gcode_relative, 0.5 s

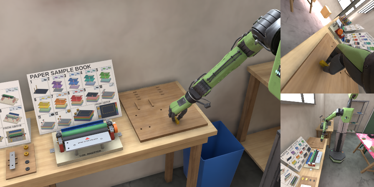R 261 -458 32, 0 -27 -96, 100 2 0, 0, tips 15 35 124, 16 57 126, 6 44 74, -10 41 65. Base. Camera 796 630 1052, -25 -77 -58, -95 31 -1

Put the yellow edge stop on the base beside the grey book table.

G91 G1 X-0.9 Y-4.9 Z16.6 A-0.2 B1.3 C-0.7 S0.0
M100 (thumb) -0.3 1.8 -0.7
M100 (index) 0.2 -1.3 -0.8
M100 (middle) 0.0 0.1 -3.7
M100 (ring) 0.0 0.1 -4.3
